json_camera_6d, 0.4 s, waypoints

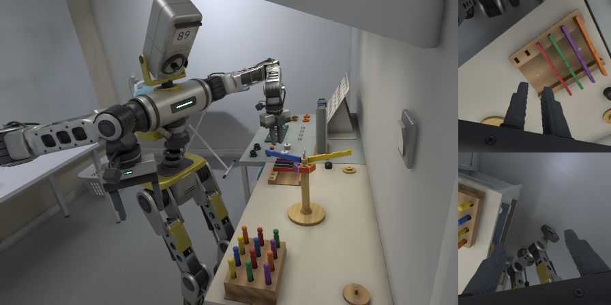R -200 130 666, 13 91 39, -96 22 -18, 74. L 191 -45 1166, 14 91 40, 90 -28 32, 18. Base. Camera 628, -13 -91 -40
{"right": {"position": [-0.200, 0.130, 0.666], "rotation": [0.250, 0.353, -0.902, -0.959, 0.219, -0.180], "gripper": 0.074}, "left": {"position": [0.191, -0.045, 1.166], "rotation": [-0.405, -0.318, 0.857, 0.904, -0.279, 0.324], "gripper": 0.018}, "base": [0.000, 0.000, 0.000]}

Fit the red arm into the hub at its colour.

{"right": {"position": [-0.200, 0.130, 0.666], "rotation": [0.250, 0.352, -0.902, -0.959, 0.219, -0.180], "gripper": 0.074}, "left": {"position": [0.195, -0.004, 1.213], "rotation": [-0.883, -0.071, 0.463, 0.448, -0.418, 0.790], "gripper": 0.018}, "base": [0.000, 0.000, 0.000]}
